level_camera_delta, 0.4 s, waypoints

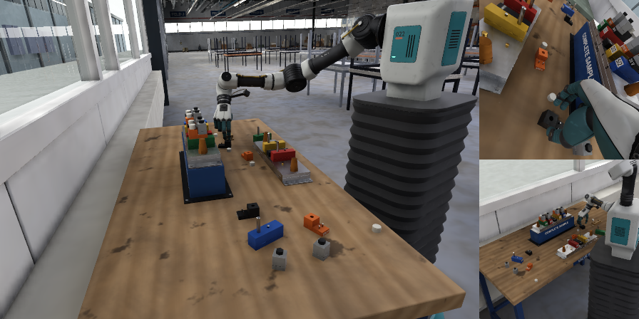R -67 392 1268, 0 100 0, -6 0 -100, 39, tips 15 19 124, 24 74 125, 6 74 125, -10 40 66, -21 39 59. Base. Camera 1327, -1 37 93, 100 4 0

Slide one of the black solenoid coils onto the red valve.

R499529500500500500503t500498500i500501500m500501500r500500501l500500500 B500500500
